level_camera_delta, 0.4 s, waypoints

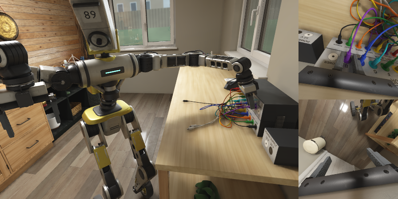R -356 247 443, 0 100 0, 83 0 56, 110. L 476 380 763, 32 94 -8, 21 1 98, 24. Base. Camera 507, -2 38 92, 100 6 0

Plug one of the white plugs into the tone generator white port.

L461465504501520500500
